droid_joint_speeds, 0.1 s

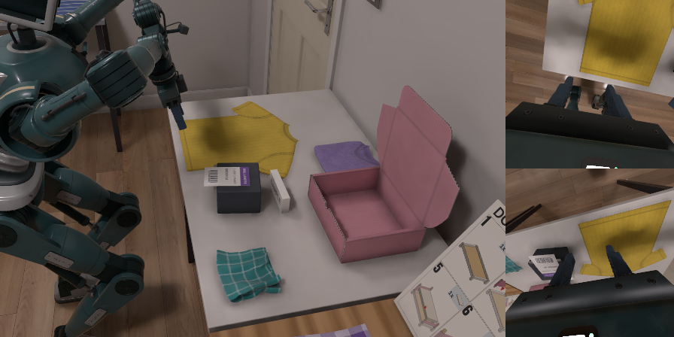R joints 134 34 -113 125 -73 73 -96, 373 -106 160, 26 -1 -97, 1 100 0, 59. L joints 118 37 -94 125 101 -87 87, 371 104 163, 25 0 -97, 0 -100 0, 60. Torso joints 252. Base. Camera 292 -1190 830, 20 76 -61, 97 -23 3

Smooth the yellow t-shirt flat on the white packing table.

[0.00, -0.02, 0.00, -0.01, 0.01, 0.00, 0.01, 0.47, 0.00, 0.02, 0.00, 0.01, 0.00, 0.00, -0.01, 0.46, 0.000, -0.010, 0.043, 0.00]
